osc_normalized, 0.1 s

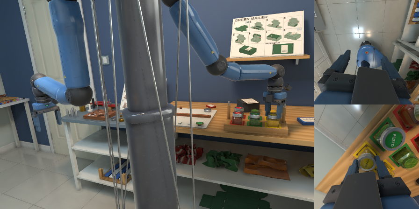R -9 -710 898, -1 0 -100, 99 14 -1, 51. L 345 376 945, 0 0 -100, 52 -86 0, 94. Base. Camera -803 215 1284, 91 -33 -26, -36 -93 -7

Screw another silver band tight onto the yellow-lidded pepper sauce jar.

[0.000, 0.000, 0.000, 0.001, -0.002, -0.020, -0.41, 0.000, 0.000, 0.000, 0.000, 0.000, 0.000, -1.00, 0.000, 0.000, 0.000]
